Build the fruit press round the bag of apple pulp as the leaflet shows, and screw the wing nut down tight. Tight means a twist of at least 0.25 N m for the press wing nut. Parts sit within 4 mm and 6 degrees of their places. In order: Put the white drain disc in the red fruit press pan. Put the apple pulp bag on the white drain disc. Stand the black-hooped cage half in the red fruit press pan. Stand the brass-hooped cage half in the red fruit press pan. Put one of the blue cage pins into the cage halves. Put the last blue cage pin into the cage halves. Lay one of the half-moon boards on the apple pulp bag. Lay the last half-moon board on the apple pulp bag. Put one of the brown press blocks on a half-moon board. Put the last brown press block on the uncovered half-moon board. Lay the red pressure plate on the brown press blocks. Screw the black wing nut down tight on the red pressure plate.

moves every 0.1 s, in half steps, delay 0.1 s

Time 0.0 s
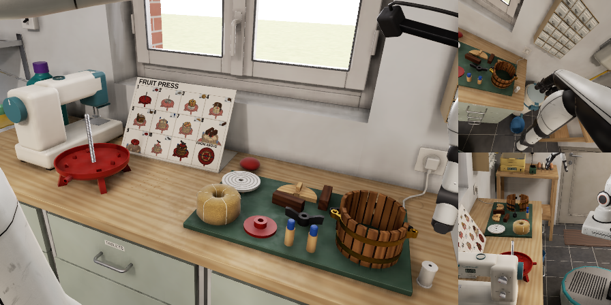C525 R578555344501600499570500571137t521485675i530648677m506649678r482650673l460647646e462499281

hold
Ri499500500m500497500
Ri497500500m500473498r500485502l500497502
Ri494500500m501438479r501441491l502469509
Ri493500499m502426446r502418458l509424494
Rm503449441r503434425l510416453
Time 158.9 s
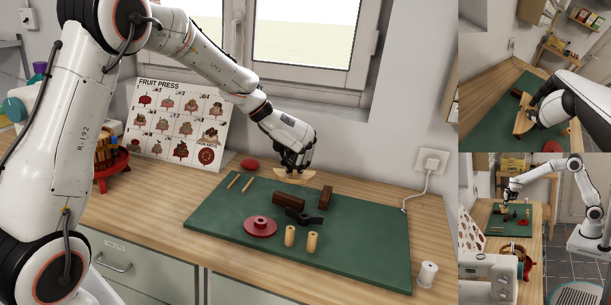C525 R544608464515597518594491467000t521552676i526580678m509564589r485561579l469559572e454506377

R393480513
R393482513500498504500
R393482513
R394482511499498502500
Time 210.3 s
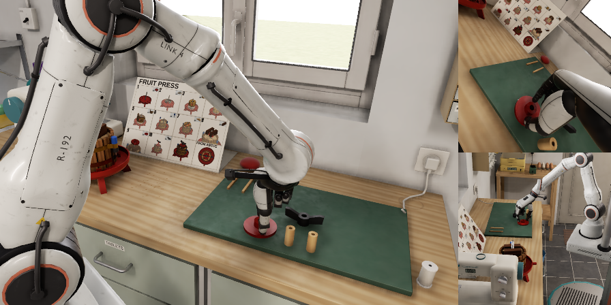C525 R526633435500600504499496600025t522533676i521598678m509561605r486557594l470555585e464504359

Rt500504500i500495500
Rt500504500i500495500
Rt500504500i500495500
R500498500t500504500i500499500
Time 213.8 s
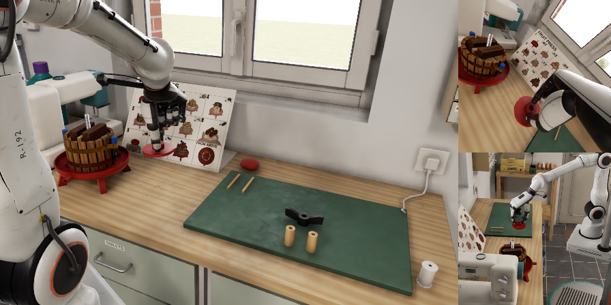C525 R449593474501600503499497600013t523543676i522590678m510564589r485561579l469560572e435497343

R411458543
R410458542
R410458542
R410458542
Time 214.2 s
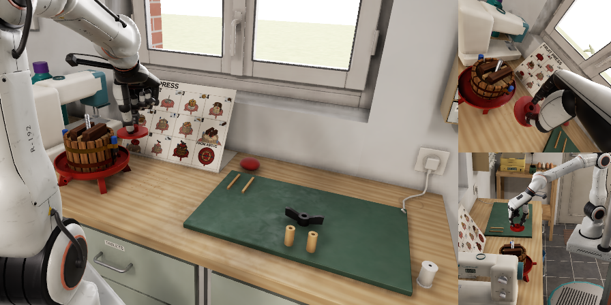C525 R429585484501600503499497600013t524543676i521590678m510564589r485561579l469560572e435498350

R411458543
R411460543t501526491
R411460543
R412460542
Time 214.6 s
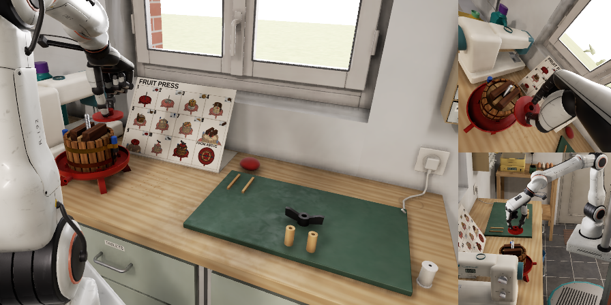C525 R409576495501600503499497600013t524543676i521590678m510564589r485561579l469560572e432499360

R416466539
R437494529
R464522515
R488522504
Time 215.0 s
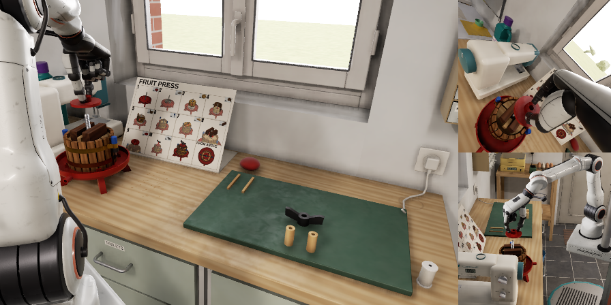C525 R393573503501600503499497600013t523543676i521590678m510564589r485561579l469560572e427502368

hold
hold
Rt500526491
hold
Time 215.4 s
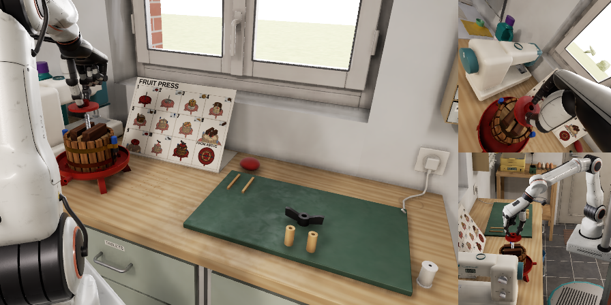C525 R393575503500600504499496600013t523543676i521590678m510564589r485561579l469560572e427502368

hold
R502496497
R504496498
hold
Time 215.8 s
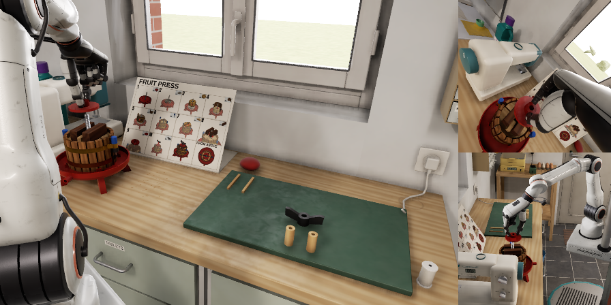C525 R393575503500600504499496600013t522543676i521590678m510564589r485561579l469560572e427502368

hold
hold
hold
hold
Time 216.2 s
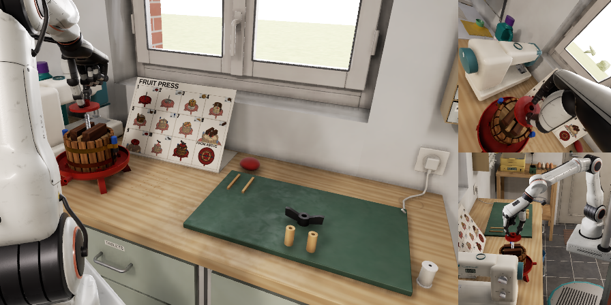C525 R393575503500600504499496600013t522543676i521590678m510564589r485561579l469560572e427502368

hold
R504510498
R506522501501500503500
R506522501
R503512499
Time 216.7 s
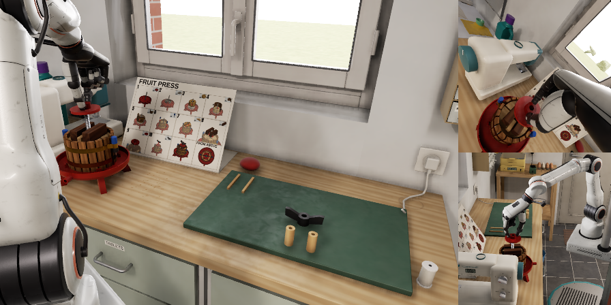C525 R394579504499600504499496600013t522543676i521590678m510564589r485561579l469560572e427502369

R502508497
R502510497
R502516497
R501524498
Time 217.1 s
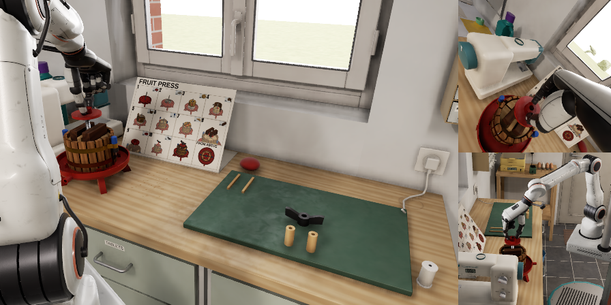C525 R394582504499600504499496600013t522543676i521590678m510564589r485561579l469560572e427502370

R501528498
R502526497
R502522497
R502516497
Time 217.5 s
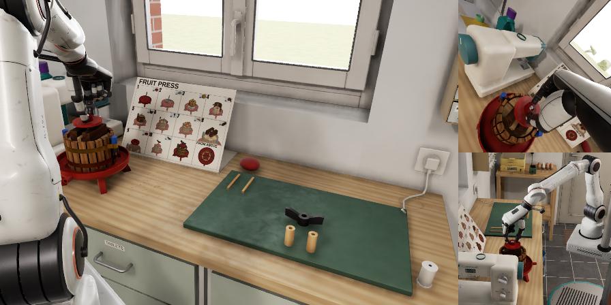C525 R394589504499600504499496600013t522543676i521590678m510564589r485561579l469560572e427502371

R502510497
hold
hold
hold
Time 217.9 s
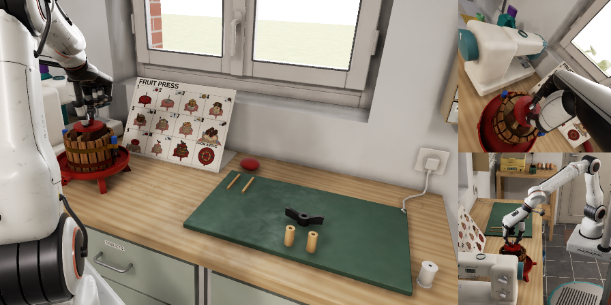C525 R394591504499600505499495600014t522542676i521591678m510564589r485561579l469560572e427502371

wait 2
Rt500513496i502486496
Rt500499500i500499500
R501494498i500501500
Rt500499500i500502500
R501492498t500499500i500502500
R501486498t500498500i500502500
R501464498t500492500i500507500m500499506r500498505l501498505
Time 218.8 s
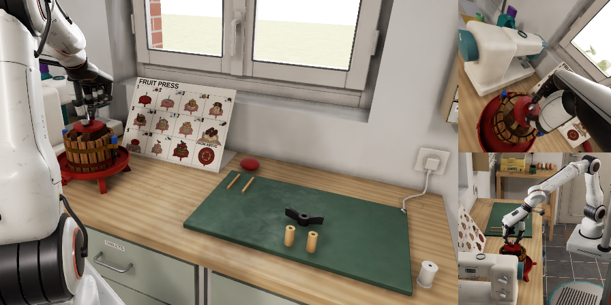C525 R394590504499600505499495600018t522540676i521594678m510564589r485561579l469560572e427502371

R506444494l500498504
R537454483500502500500m499500508r500498509l501497508
R570478471500504500500m499500509l500499505
R592504463500506500500m500500503r500499507l500500504
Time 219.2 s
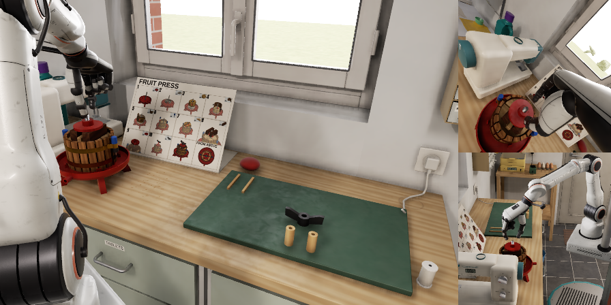C525 R399581501499600505500495600028t522532676i521600678m509563598r486558588l469556579e430500365

R600516461500508500500m500500503r500499504l501500502
R601524460498508499500m500500503l501500502
R601524460498508499500i500501500r500500502l501500502
R600524461498508499500m500500503r500500501l500499502
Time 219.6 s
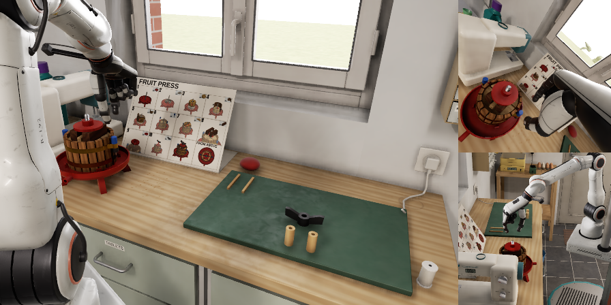C525 R421585493499600505505495600028t522532676i522601678m509562603r486557593l469556583e434498356

R600524461498508499500
R600524461499508497500i500499500l501499501
R601524460499508497500
R598524460499508497500
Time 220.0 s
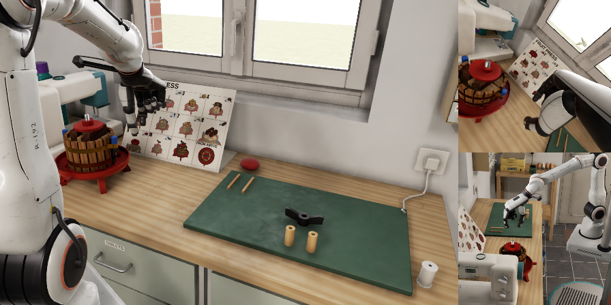C525 R442591485499600505511495599029t522532676i522602678m509562605r486557594l470555584e436498349

R600526461498506499500
R603524461498506499500
R603522461499508497500
R598522460499508497500
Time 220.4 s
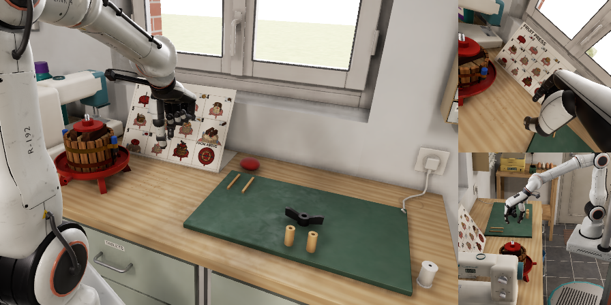C525 R464596477499600505516495599029t522532676i522601678m509562605r486557594l470555584e437497348

R598524460499508497500
R600526461499508497500
R601524460499508497500
R601524460498508499500
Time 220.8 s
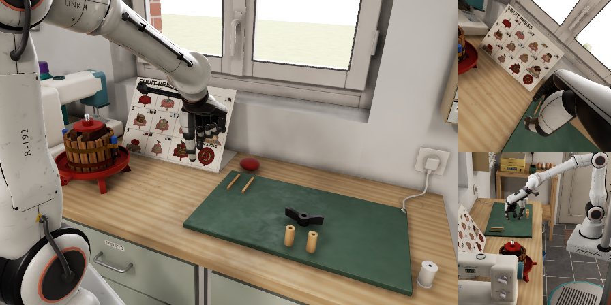C525 R486602469500600505522495598029t522532676i522601678m509562605r486557594l470555584e440498349

R601526460498508499500t500499501i499500500
R601526460499508497500
R598524460499508497500
R597524462499508497500
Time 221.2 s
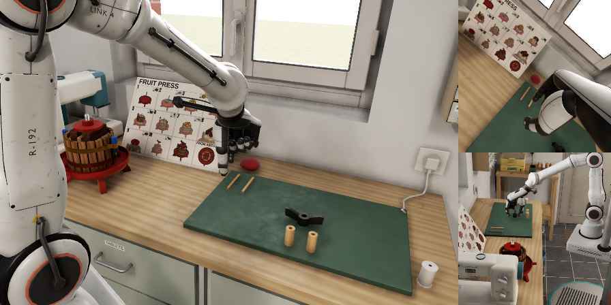C525 R508607460500600505527496596030t522531677i521602678m509562605r486557594l470555584e446499354

R600524461499508497500
R600524461501508498500
R598524460501508498500
R598526460499508497500
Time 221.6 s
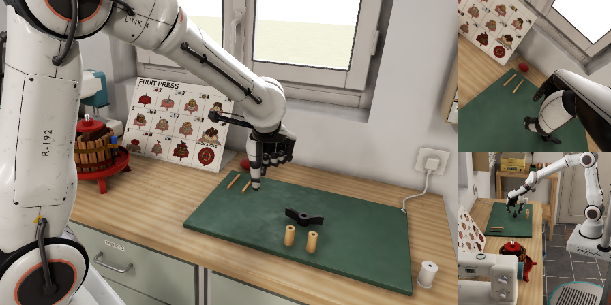C525 R530613452500600505532495594030t522531677i521602678m509562605r486557594l470555584e456501359

R595524461499508497500
R586520464499508497500
R573516470499506497500
R551510480499504497500
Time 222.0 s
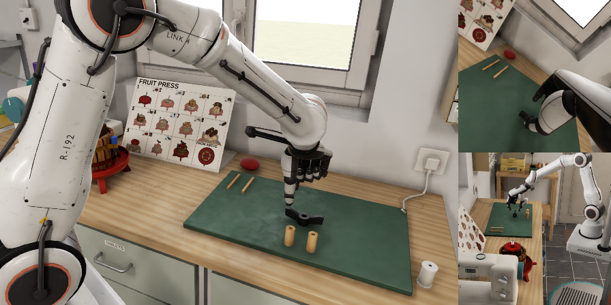C525 R551618444500600505538496593030t522531677i521602678m509562605r486557594l470555584e467506361

R529506488
R510500495
R501498498
R498498499
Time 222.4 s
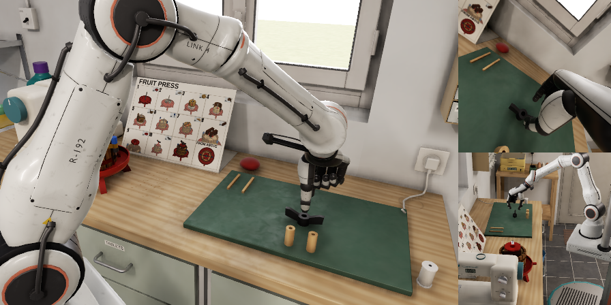C525 R557620441501600504539496592030t522531677i521602678m509562605r486557594l470555584e470507362

hold
hold
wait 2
R496498500
hold
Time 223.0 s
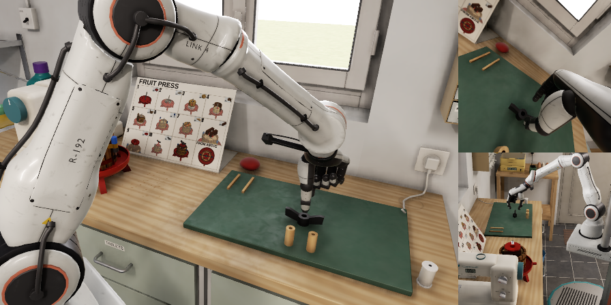C525 R557620442502600504539496592030t522531677i521602678m509562605r486557594l470555584e470507362

hold
hold
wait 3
R498520496
R498540496500498500500
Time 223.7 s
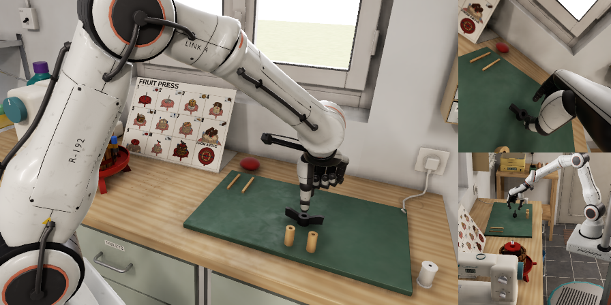C525 R556620442502600504539495592030t522531677i521602678m509562605r486557594l470555584e470507362

R498544496
R499534497
R498532496501500498500
R497528498t499505500i500496500
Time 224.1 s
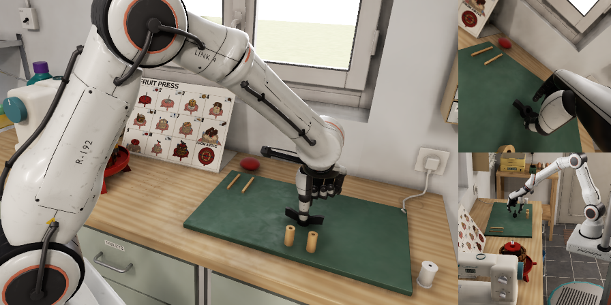C525 R556630441501600504538496593030t522531677i521602678m509562605r486557594l470555584e474509364

R498518499t499507500i500494500
R498508499t500507500i500494500
Rt500506500i500493500
Rt500506500i500494500
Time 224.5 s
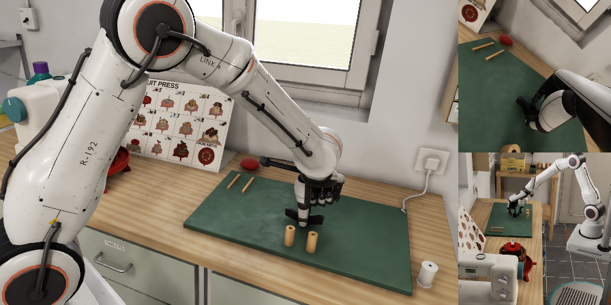C525 R556633441502600504538495593020t521538677i521596678m509562605r486557594l470555584e475510365

Rt500506499i500493499
Rt500501499i501493499
Rt500503499i500498499
Rt501513497i502489497m500500498r500500498l500501498
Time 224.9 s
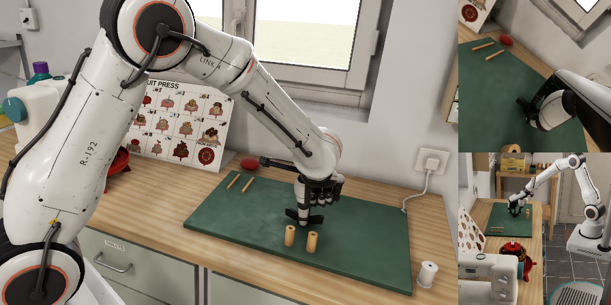C525 R556633441502600504538495593014t521541677i522590678m509562605r486557594l470555584e475510365

R499496497t502524494i503481494m500500495r500500496l501500496
Rt503529491i504474491r500500496l501501496
Rm500500495r500500496l501501496
Ri504473491m500500496r500500496l501501496
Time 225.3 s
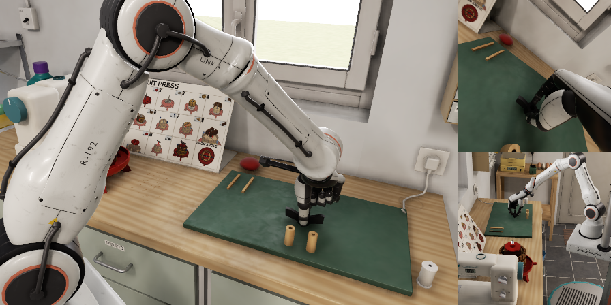C525 R556633441502600504538495593011t521544677i522589678m509562600r486557589l470556580e475510365

Rm500500496r500501496
Rm500500496r500501496l500501497
R496482500m500500496r500501496l500501497
R492454502m500500496r500501496l500501497
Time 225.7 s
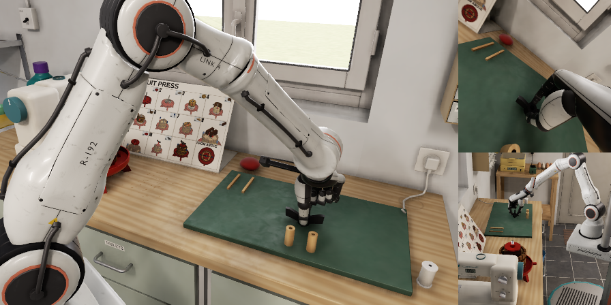C525 R556632441502600504538495593011t521544677i522589678m510563594r486558584l470558575e474509364

R469440511500492500500m500500496r500501497l500501497
R435444525500478500500m500501497r499501497
R409458532500470500500
R403464534500470500500m499501499r499502499l500501500
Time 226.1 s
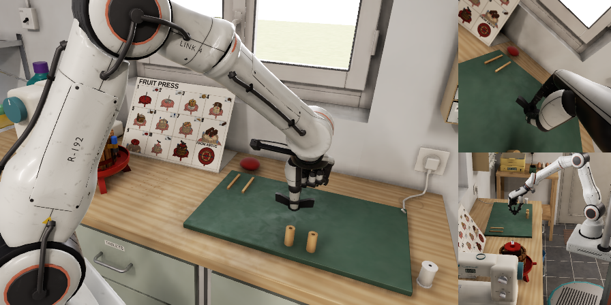C525 R544621446502600505525495597012t521544677i522589678m510563590r486559580l469559572e465505362

R399464536501468503500
R402464535501468503500
R404466536499470502500
R402466535501470503500
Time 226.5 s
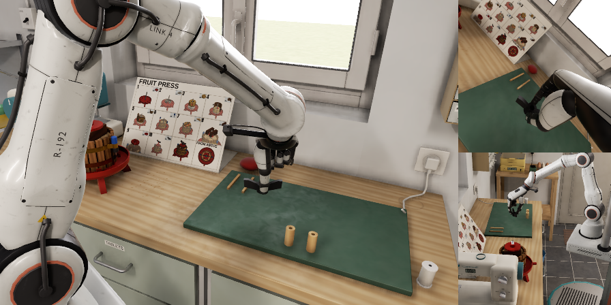C525 R523614454502600505502495600012t521544677i522589678m509564589r485560580l469560572e457502360

R400464534501468503500
R400464534501468503500
R402464535501470503500
R402464535501470503500
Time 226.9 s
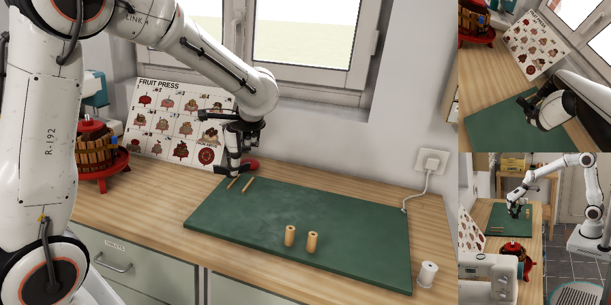C525 R501607462501600505479495598012t521544677i522589678m509564589r485560580l469560572e450500359

R402464535501468503500
R402466535500468504500
R401464537500468504500
R401464537501470503500
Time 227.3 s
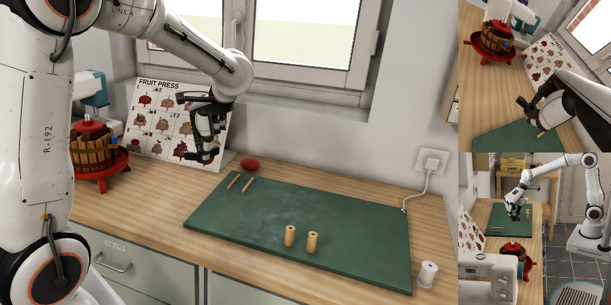C525 R480599471499600504457496590012t521544677i522589678m509564589r485560580l469560572e447500360

R403464534501470503500
R403464534501470503500
R404464536501470503500
R404466536501470503500
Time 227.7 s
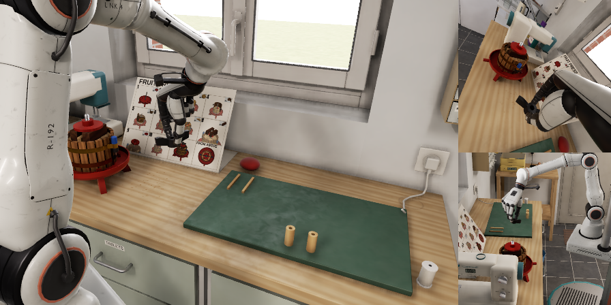C525 R458592479498600503437496578012t521544677i522589678m509564589r485560580l469560572e445500363

R402464535501468503500
R403464534501468503500
R403464534502470504500
R403466534502470504500
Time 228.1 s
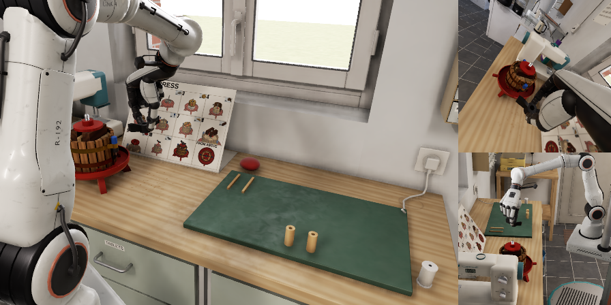C525 R437585487497600503421496561012t521544677i522589678m509564589r485560580l469560572e443502371

R403464534501470503500
R402464535501470503500
R402464535502470501500
R403464534502470501500
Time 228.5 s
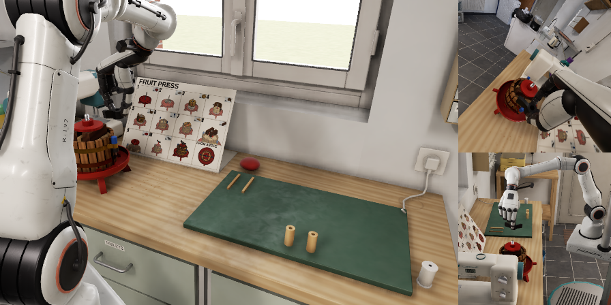C525 R416578495497600502409497541012t521544677i522589678m509564589r485560580l469560572e439507382

R403466534501470503500
R407470531501470503500
R422486527501474503500
R452516517501486503500
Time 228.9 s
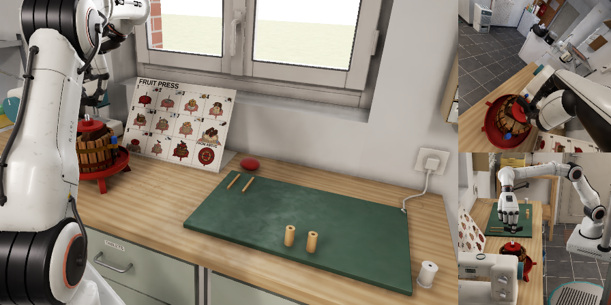C525 R396572502497600501402497520012t521544677i522589678m509564589r485560580l469560572e434517397

R480526506501496503500
R494514499
hold
R502496497502500501500
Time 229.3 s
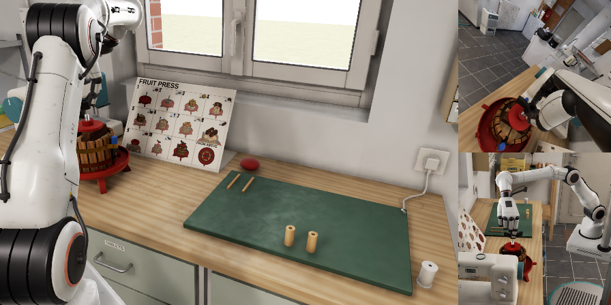C525 R393576503496600501402496518012t521544677i522589678m509564589r485560580l469560572e433518399

R501496498
hold
hold
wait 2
R503496495
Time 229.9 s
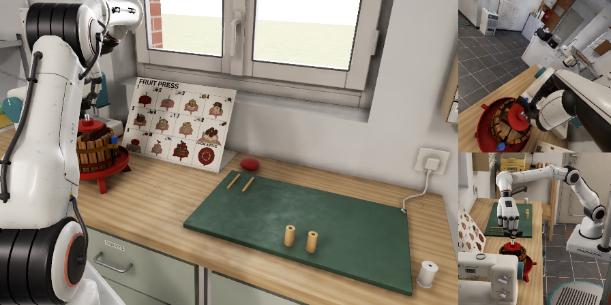C525 R393576504496600501402496518012t521544677i522589678m509564589r485560580l469560572e433518399

hold
hold
hold
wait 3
R498508499497500501500
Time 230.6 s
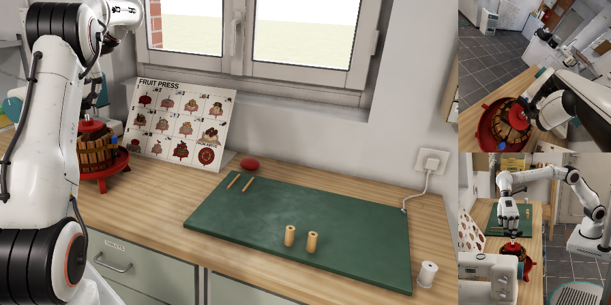C525 R393576503496600501402496518012t521544677i522589678m509564589r485560580l469560572e433518399

R497518501494500501500
R499520502494500501500
R500512500497500501500
R499508497
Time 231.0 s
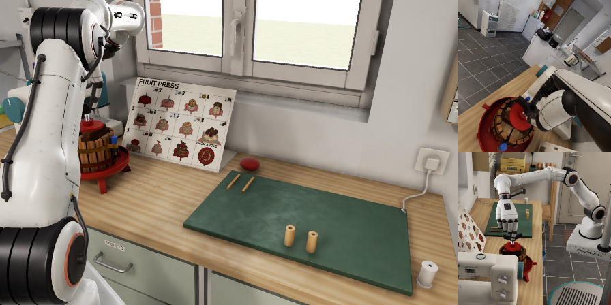C525 R393581504495600497402496518012t521544677i522589678m509564589r485560580l469560572e433520402

R500506496
R500506496
R499504497
R499502497
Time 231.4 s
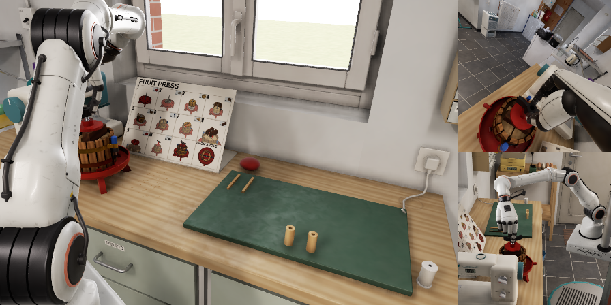C525 R393583504495600497402496518012t521544677i522589678m509564589r485560580l469560572e433520402

hold
hold
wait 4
R500496496499516502500
R500496496500532500500
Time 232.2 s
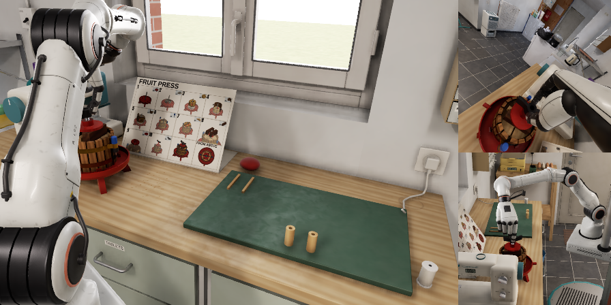C525 R393583504495600497403495522012t521544677i522589678m509564589r485560580l469560572e433519400

R500498496500538500500
R500498496500540500500
R500498496501540498500
R500498496503540499500
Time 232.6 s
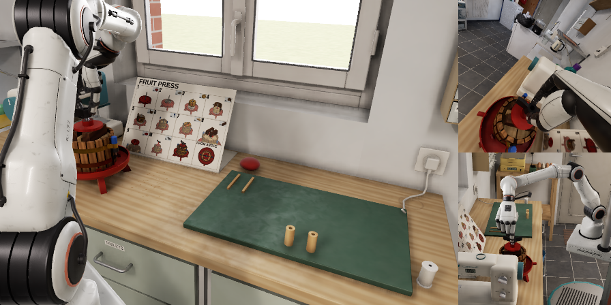C525 R393583504494600498413496550012t520544677i522589678m509564589r485560580l469560572e433512390

R500498496503538499500
R500498496501538498500
R500498496501538498500
R499498494501536498500t504521494i503480494r500501499
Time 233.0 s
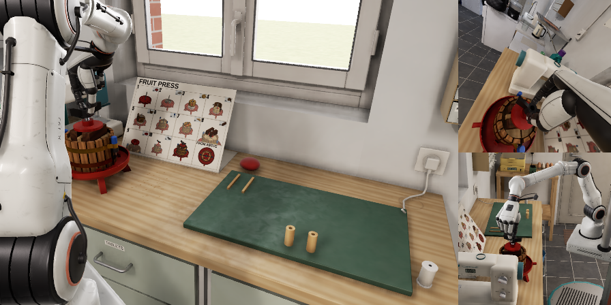C525 R393583504494600500431496572012t520544677i522589678m509564589r485560580l469560572e432507382

R498498496498524496500t501507498i501493498
R501496498495508492500t500499500i500501500r500499500
R511492502498500492500t501499500i500501500r500499500
R526490504503498492500
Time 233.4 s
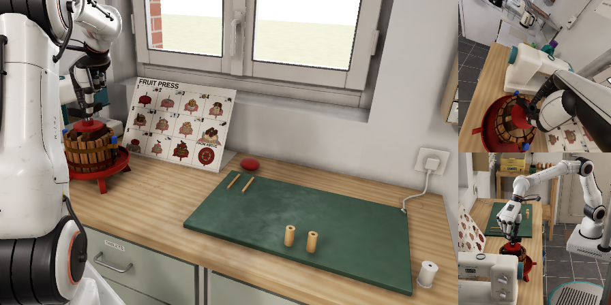C525 R394582504498600498439500579015t520542677i522592679m509564589r486560580l469560572e431506380

R547492501503496495500t500499500
R563496490t500497500i500501499
R570500464500498500500t500492500i500507499m500500503r500499502l500499502
R567500436500496500500t501498500i500501499m500501505l500500504
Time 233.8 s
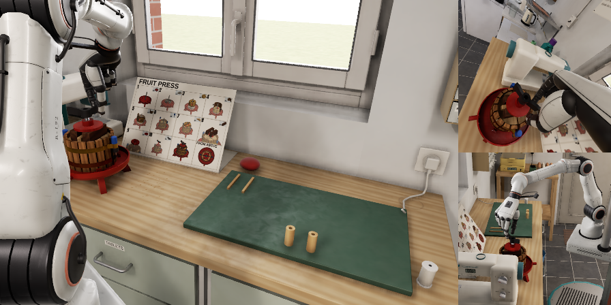C525 R406582502500600500437500578020t520539677i521597678m509564590r486559581l469559573e434504377

R538496417t501495500i500504500m500498509r500498508l501497506
R505496413498498499500t501491500i500509500m500499505r500499506l502497507
R466498429498496499500t500486500i500516499m500497507l501498506
R438500452t501484500i501520499m500498506r500500503l501498504
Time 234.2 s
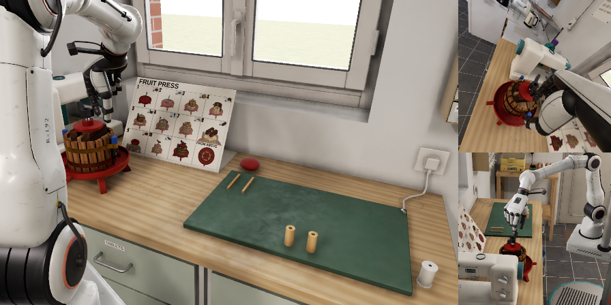C525 R408582485499600501435499576036t521528677i521608678m509562599r486558588l470556581e435499361

R425500488497496498500t500483500i501523499m500500506r500500503l500500503
R426500520t500484500i501525498r500500503l501500502
R448500550499496502500t500489500i501518498m500501502r500500503
R471500569r500500503
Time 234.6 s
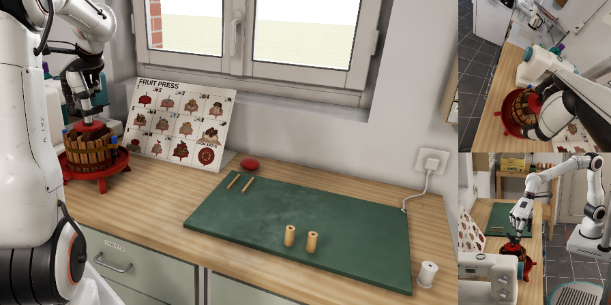C525 R393582488500600499434501575070t521508677i522636676m509562605r486558592l470556584e432501366

R508500574501496503500i500503500
R539500565i499497501r500500501
R566498542502498501500i499494502
R580498512502498501500i498493502
